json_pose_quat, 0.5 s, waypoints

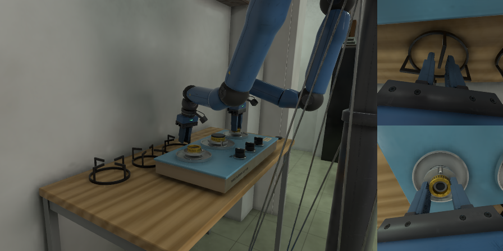R 442 -158 113, 0 0 -100, -20 98 0, 40. L 586 53 62, 21 -1 -98, 5 100 0, 24. Base. Camera -281 885 394, 69 -69 -22, -70 -71 2
{"right": {"position": [0.442, -0.158, 0.113], "rotation": [0.000, -0.103, 0.995, 0.000], "gripper": 0.040}, "left": {"position": [0.586, 0.053, 0.062], "rotation": [0.105, 0.027, 0.994, -0.002], "gripper": 0.024}, "base": [0.000, 0.000, 0.000]}

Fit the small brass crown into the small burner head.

{"right": {"position": [0.443, -0.158, 0.112], "gripper": 0.053}, "left": {"rotation": [0.105, 0.027, 0.994, -0.003], "gripper": 0.000}}
